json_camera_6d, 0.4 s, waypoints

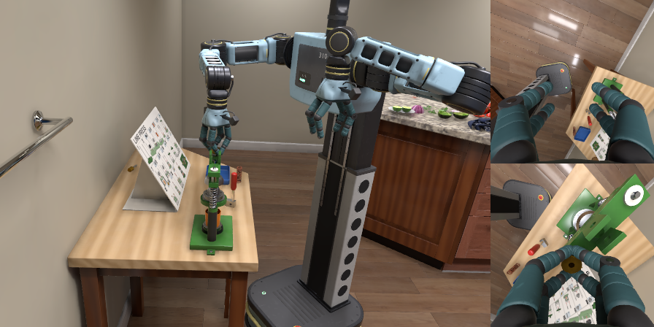R -92 -44 1183, -6 92 39, -72 23 -66, 0, tips 20 -4 130, 19 5 130, -19 4 130, -19 -6 130. L 216 -87 990, -6 92 39, -93 10 -36, 54, tips 18 35 131, 19 -35 131, -19 -36 131, -19 35 131. Base. Camera 1455, 6 -92 -39
{"right": {"position": [-0.092, -0.044, 1.183], "rotation": [0.692, 0.321, -0.647, -0.719, 0.231, -0.655], "gripper": 0.000, "thumb": [0.020, -0.004, 0.130], "index": [0.019, 0.005, 0.130], "middle": [-0.019, 0.004, 0.130], "ring": [-0.019, -0.006, 0.130]}, "left": {"position": [0.216, -0.087, 0.990], "rotation": [0.370, 0.382, -0.847, -0.928, 0.097, -0.361], "gripper": 0.054, "thumb": [0.018, 0.035, 0.131], "index": [0.019, -0.035, 0.131], "middle": [-0.019, -0.036, 0.131], "ring": [-0.019, 0.035, 0.131]}, "base": [0.000, 0.000, 0.000]}

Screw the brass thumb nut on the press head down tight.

{"right": {"position": [-0.092, -0.045, 1.182], "rotation": [-0.309, 0.348, -0.885, -0.949, -0.178, 0.261], "gripper": 0.000, "thumb": [0.019, 0.005, 0.125], "index": [0.019, -0.013, 0.120], "middle": [-0.019, -0.011, 0.121], "ring": [-0.019, 0.012, 0.121]}, "left": {"position": [0.217, -0.087, 0.990], "rotation": [0.370, 0.381, -0.847, -0.928, 0.097, -0.361], "gripper": 0.054, "thumb": [0.018, 0.035, 0.131], "index": [0.019, -0.035, 0.131], "middle": [-0.019, -0.035, 0.131], "ring": [-0.019, 0.035, 0.131]}, "base": [0.000, 0.000, 0.000]}
